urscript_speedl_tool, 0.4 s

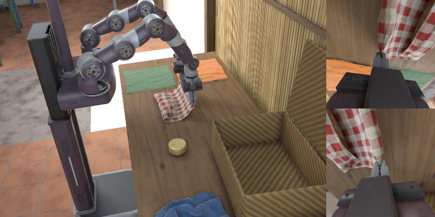R 82 931 1484, 1 100 0, 99 -1 16, 7. L 41 933 1700, 0 100 1, -99 0 -16, 3. Base. Camera 1011, -4 54 84, 100 8 0

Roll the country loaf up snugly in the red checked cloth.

speedl(in_tool([-0.002, -0.052, -0.049, 0.00, 0.00, 0.00]), a=5) # right
rq_move(242) # right
speedl(in_tool([0.001, 0.050, -0.051, 0.00, 0.00, 0.00]), a=5) # left
rq_move(249) # left
set_base([0.000, 0.000, 0.000])
